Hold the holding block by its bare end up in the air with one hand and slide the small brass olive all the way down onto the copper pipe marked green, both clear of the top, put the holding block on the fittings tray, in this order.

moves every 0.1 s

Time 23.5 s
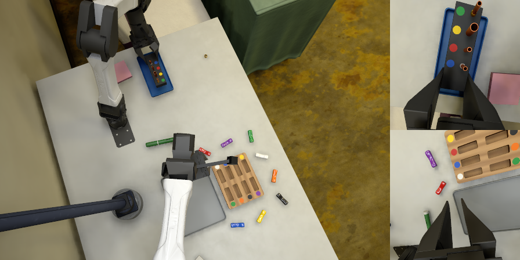C574 R511741288517597518532511406023 L456758388516595473408504461040

hold
L501495497
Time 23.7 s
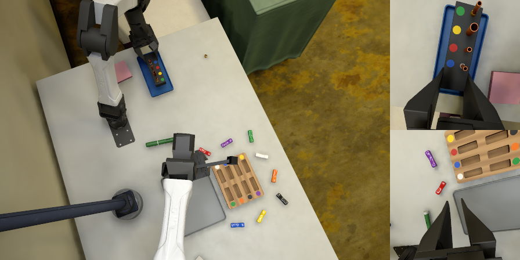C574 R511741288517597518532511406023 L456759389516595472408504461040

L501494496497499499500
hold
hold
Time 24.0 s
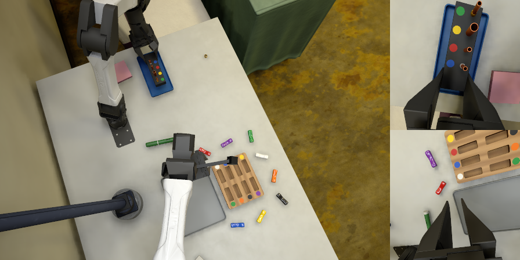C574 R511741288517597518532511406023 L456759389516595473408504461040

L500497493496499499500
L500499492495499499500
L499502491
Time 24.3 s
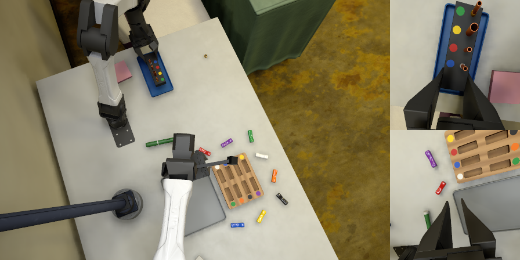C574 R511741288517597518532511406023 L455759389516595473408504461040

L499504491
L499506492
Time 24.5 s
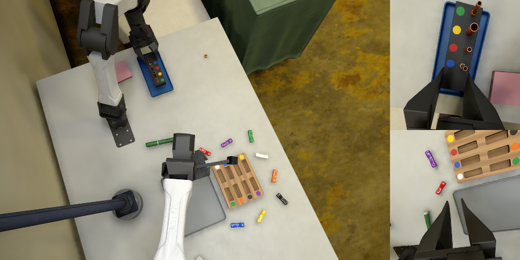C574 R511741288517597518532511406023 L455761389516595472408504461040

L499508493
L499508493
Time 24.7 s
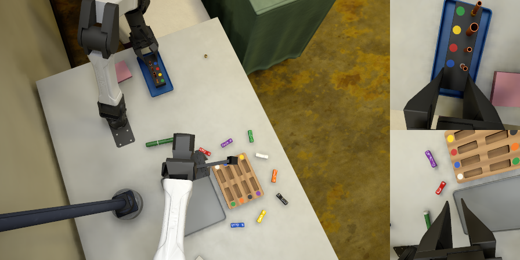C574 R511741288517597518532511406023 L455763389516595472408504460040

L499506493
L499503493
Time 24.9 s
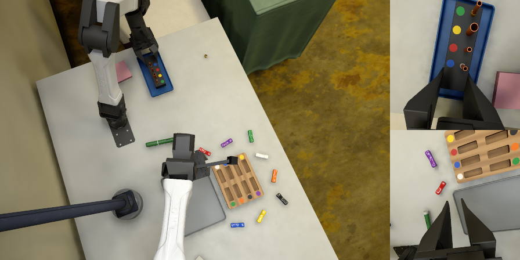C574 R511741288517597518532511406023 L455765390516595472408504460040

L499502493
L500503495497500500500
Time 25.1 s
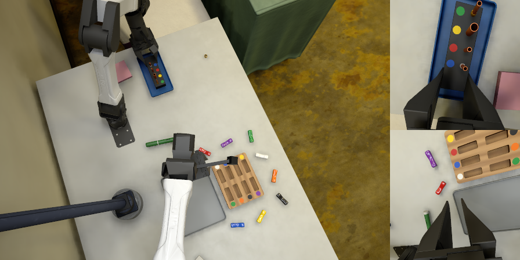C574 R511741288517597518532511406023 L454766390516595472408504460040

L501505497499501500500
L501503497499501500500
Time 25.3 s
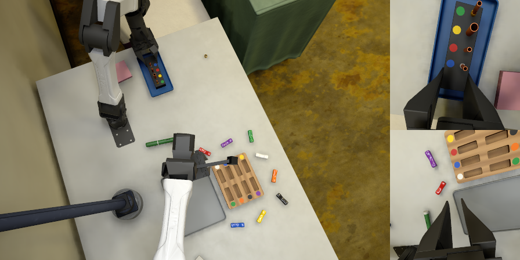C574 R511741288517597518532511406023 L455767390515595473408504461040

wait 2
L500503497499500500512
hold
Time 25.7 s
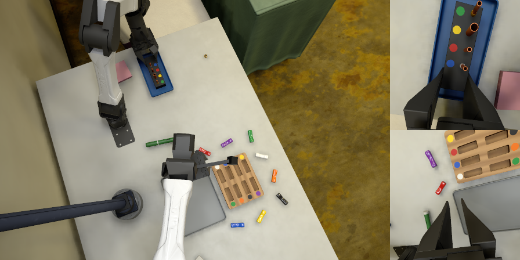C574 R511741288517597518532511406023 L454767390515595473408504461046

L501503497
hold
L500498499500500500500
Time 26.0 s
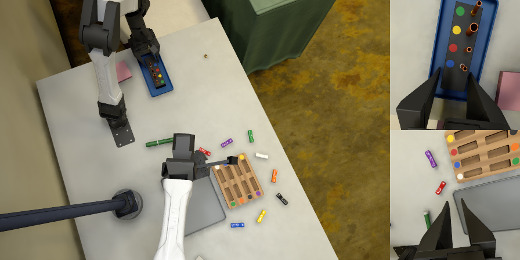C574 R511741288517597518532511406023 L455767390515595473408504461052

L500491501501500500500
L499482503502500500500
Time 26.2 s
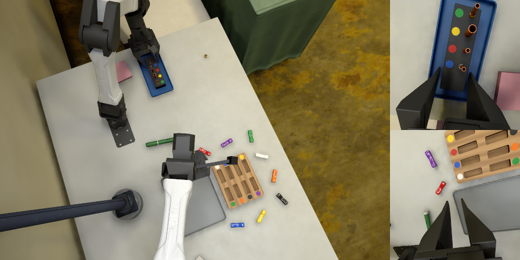C574 R511741288517597518532511406023 L454766390515595472408503461052

L498474506
L497466509504500500504
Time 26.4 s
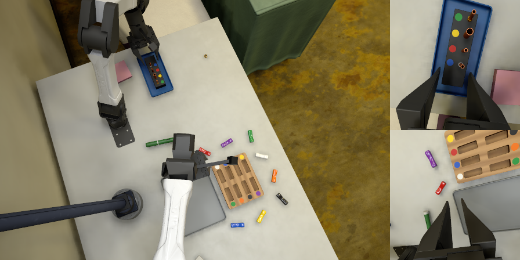C574 R511741288517597518532511406023 L454761391515595473408504461052

L495460511505500500500
L492457513506500500503
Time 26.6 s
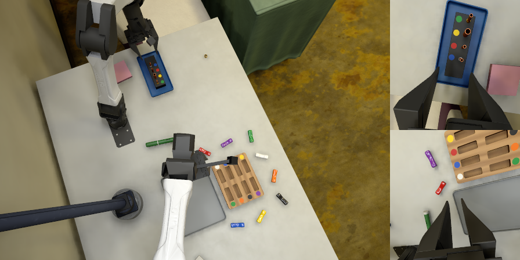C574 R511741288517597518532511406023 L454753393516596476408505461059

L491457514506500500500
L491463512506500500500
